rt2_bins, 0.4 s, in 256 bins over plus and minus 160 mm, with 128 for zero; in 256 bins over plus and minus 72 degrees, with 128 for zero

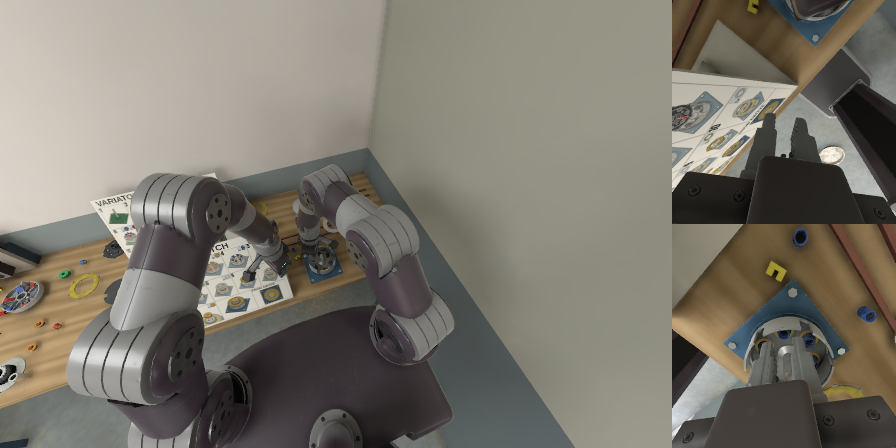R 447 -89 928, 0 0 -100, 86 -51 0, 19. L 367 37 1046, 0 0 -100, -88 -48 0, 19. Base. Camera 11 -25 1755, 54 -20 -82, -34 -94 0

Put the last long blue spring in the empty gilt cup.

0 139 121 150 127 128 106 173 128 128 128 128 128 128 203 128 128 128
